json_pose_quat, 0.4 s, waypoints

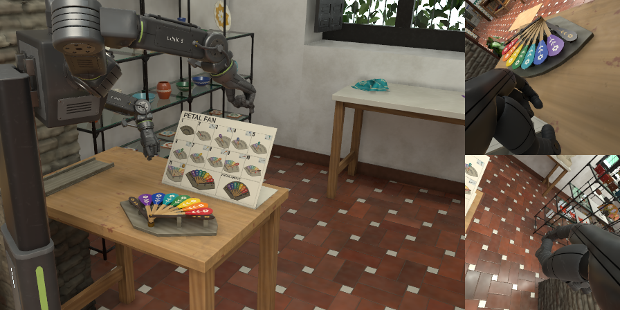R 336 -450 1299, 0 0 -100, 100 0 0, 0, tips 27 66 79, 24 93 102, 4 34 54, -8 31 50, -19 32 46. L 410 237 936, 0 -1 -100, 17 99 -1, 14, tips 14 -20 90, 14 -56 91, 5 -37 62, -8 -34 55, -18 -33 50. Base. Camera -357 -1390 1639, 55 76 -36, 81 -58 2
{"right": {"position": [0.336, -0.450, 1.299], "rotation": [0.001, -0.707, -0.707, 0.000], "gripper": 0.000, "thumb": [0.027, 0.066, 0.079], "index": [0.024, 0.093, 0.102], "middle": [0.004, 0.034, 0.054], "ring": [-0.008, 0.031, 0.050], "little": [-0.019, 0.032, 0.046]}, "left": {"position": [0.410, 0.237, 0.936], "rotation": [0.001, 0.083, 0.997, -0.003], "gripper": 0.014, "thumb": [0.014, -0.020, 0.090], "index": [0.014, -0.056, 0.091], "middle": [0.005, -0.037, 0.062], "ring": [-0.008, -0.034, 0.055], "little": [-0.018, -0.033, 0.050]}, "base": [0.000, 0.000, 0.000]}

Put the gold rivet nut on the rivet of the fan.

{"right": {"position": [0.337, -0.450, 1.299], "thumb": [0.028, 0.065, 0.080], "index": [0.024, 0.092, 0.102], "ring": [-0.009, 0.031, 0.050], "little": [-0.018, 0.032, 0.045]}, "left": {"position": [0.476, 0.310, 0.936], "rotation": [0.000, -0.207, 0.978, 0.000], "gripper": 0.013, "thumb": [0.015, -0.021, 0.090], "index": [0.014, -0.057, 0.091], "middle": [0.005, -0.037, 0.063], "ring": [-0.008, -0.034, 0.056]}}
